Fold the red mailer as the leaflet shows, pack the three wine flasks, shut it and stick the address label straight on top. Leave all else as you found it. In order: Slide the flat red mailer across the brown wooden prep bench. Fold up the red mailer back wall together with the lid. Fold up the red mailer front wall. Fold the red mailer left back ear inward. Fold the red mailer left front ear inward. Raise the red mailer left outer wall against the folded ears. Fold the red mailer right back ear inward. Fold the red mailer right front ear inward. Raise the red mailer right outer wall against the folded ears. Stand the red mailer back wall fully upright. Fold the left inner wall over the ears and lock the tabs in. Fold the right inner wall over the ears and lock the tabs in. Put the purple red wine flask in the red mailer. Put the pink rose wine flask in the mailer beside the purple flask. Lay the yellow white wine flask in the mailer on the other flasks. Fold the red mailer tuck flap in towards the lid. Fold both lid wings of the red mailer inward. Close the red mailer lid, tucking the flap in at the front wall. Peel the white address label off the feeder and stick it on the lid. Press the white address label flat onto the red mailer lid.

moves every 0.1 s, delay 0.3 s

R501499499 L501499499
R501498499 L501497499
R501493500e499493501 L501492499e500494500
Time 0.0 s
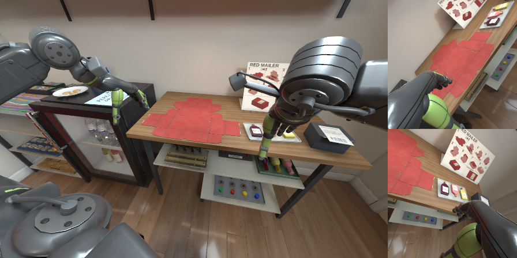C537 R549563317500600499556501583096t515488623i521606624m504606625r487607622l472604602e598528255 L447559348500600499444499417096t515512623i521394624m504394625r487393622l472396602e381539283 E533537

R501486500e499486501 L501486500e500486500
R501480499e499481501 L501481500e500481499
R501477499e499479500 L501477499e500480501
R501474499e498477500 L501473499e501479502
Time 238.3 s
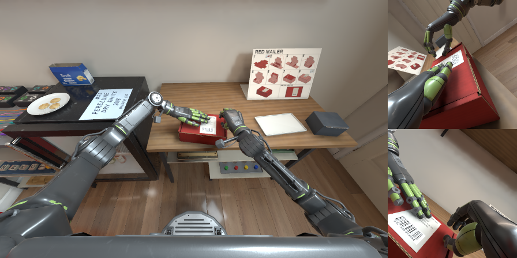C550 R534618360487577562486437576019t517531623i521565625m504565626r488565622l472567610e596617259 L491634363525597497403525499032t556396574i527356595m503343597r483352593l460377585e421593303 E500550

L486496502m500511512r499506507
L489491501i500501502r499507507
L491489501i500500502m500510510r500505506
L495491500i500500502m500508507r500502502
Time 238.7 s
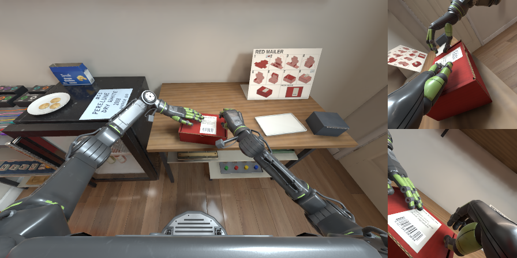C550 R534618360487577562486437576019t515531624i521565625m504565626r488565622l472567610e596617259 L485633364524597497403524498030t556396574i527358595m504346601r482355597l460377585e418592302 E500550

L498495500i500501502m500507506r501497497
Rt498464501 Li500499500m500502501r501496496
Lm500499499
Rt499465501 Lm500500501r500499498
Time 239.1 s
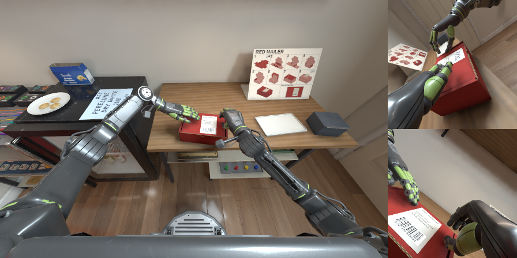C550 R534618359487577562485437576019t515531624i521565625m504565626r488565622l472567610e596616259 L483629364521598496402521497025t556396574i526358598m504355610r482359601l460377585e416590302 E500550

Rt499465500 Lm500499499
Rt499466500 L501500500m500497497
Lr500499500
Rt499467501 Lm501495495
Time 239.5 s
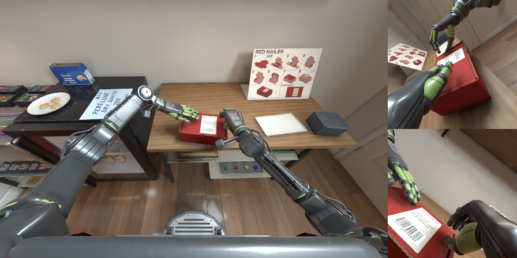C550 R534618359487577562485437576019t515531624i521565625m504565626r488565622l472567610e596616259 L482629364521598496402521497026t556396574i527356597m504354609r482356598l460377585e416590302 E500550

Lm501496496
Lm500497497
Rt499466502 L500499500
R500509498 L495497499m500499499r500500499
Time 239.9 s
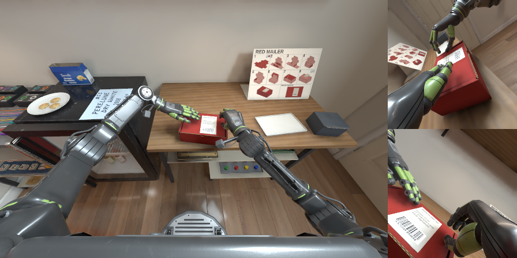C550 R534618359487578562485437576018t515532623i521565625m504565626r488565622l472567610e596617259 L483630364521598496402521497029t556396574i527356597m505348604r482355597l460377585e416590302 E500550

R500501498t499465502 L482492497
R500494497 L471488495500500499500r500500499e478494493
R501489496 L467486494
R504486494t499478499 L467485493500500499500r500500501
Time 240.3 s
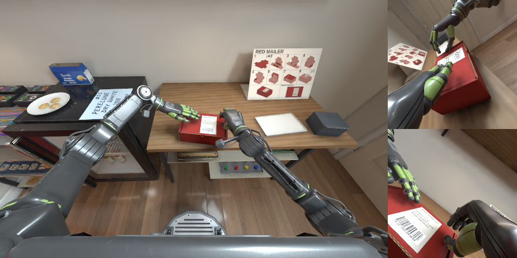C550 R534617359488578561485437577023t516527624i521565625m504565626r488565622l472567610e596616259 L479628364521598496402521497030t556396574i527356597m504346602r482355597l460377585e414589301 E500550

R509484489t499488499 L468485493
R515481482t500507501 L467486494500500499500
R523480475t500522501 L467486494
R528480470t500524500 L468486494500500499500r500500499
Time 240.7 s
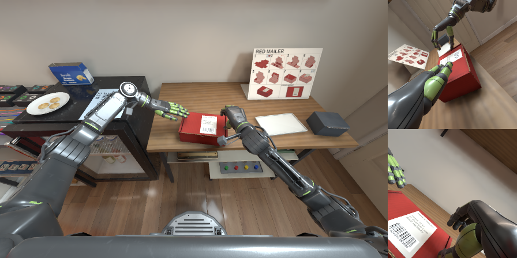C550 R536611356488579560485439578050t515500625i521565625m504565626r488565622l472567610e599613260 L464622361522597496403522497030t556396574i527356597m504346602r482355597l460377585e404587297 E500550

R531480467t500518499e537470471 L468486494
R526483472e532469475 L473489494r500500499
R513491485t500504499e517482487 L486493497
Re504496498
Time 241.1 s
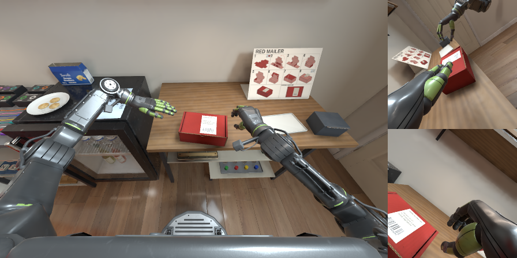C550 R547602344488579560485439577026t515524626i521565625m504565626r488565622l472567610e613604250 L450616360524597496403524497030t556396574i527356597m504346602r482355597l460377585e396584293 E500550

L500500500
R500499500
hold
hold
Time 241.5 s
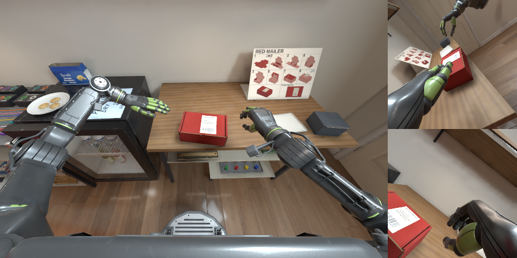C550 R551600341488579560485439578022t515528625i521565625m504565626r488565622l472567610e617599246 L446615359524597496403524497030t556396574i527356597m504346602r482355597l460377585e395583292 E500550

hold
hold
hold
hold
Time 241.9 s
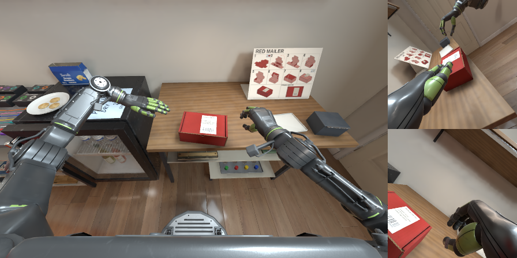C550 R551600341488579560485439578022t515528625i521565625m504565626r488565622l472567610e617599247 L446615359524597496403524497030t556396574i527356597m504346602r482355597l460377585e395583292 E500550

hold
hold
hold
hold
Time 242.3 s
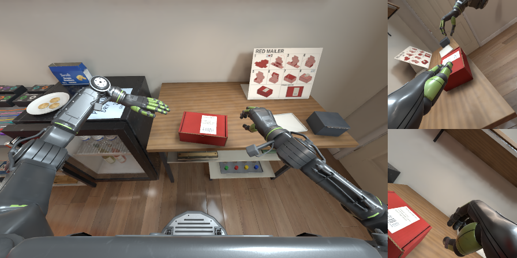C550 R551600341488579560485439578022t515528625i521565625m504565626r488565622l472567610e617599246 L446615359524597496403524497030t556396574i527356597m504346602r482355597l460377585e395583292 E500550

hold
hold
hold
hold
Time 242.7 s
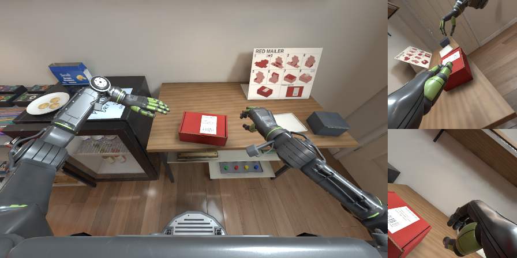C550 R551600341488579560485439578022t515528625i521565625m504565626r488565622l472567610e617599247 L446615359524597496403524497030t556396574i527356597m504346602r482355597l460377585e395583292 E500550

done
